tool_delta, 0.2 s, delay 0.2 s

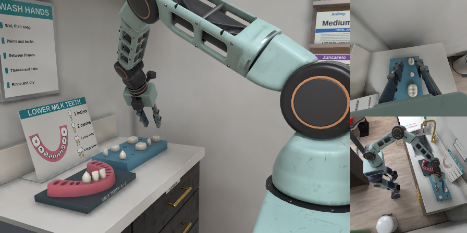R -88 255 1110, 18 76 63, 96 1 -28, 37. Base. Camera 1232, 0 21 98, 100 1 0

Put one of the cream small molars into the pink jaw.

R509502532488501514500 B500500500
